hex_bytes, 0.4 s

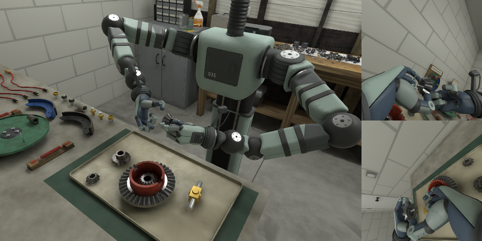R -48 361 554, 80 -6 -60, -43 64 -63, 34, tips 13 7 93, 13 71 94, 5 37 63, -8 34 56. L -27 362 540, -84 -1 55, 51 34 79, 21, tips 13 -16 91, 14 -62 92, 5 -37 53, -8 -36 47. Base. Camera 572, 3 55 84, 100 -5 0

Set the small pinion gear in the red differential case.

7E17DC9598088967FC9BD8018297E08007DF7E18008008008008008007FF7FF7FC800800800EA5800800800800800800800800800800800800800800800
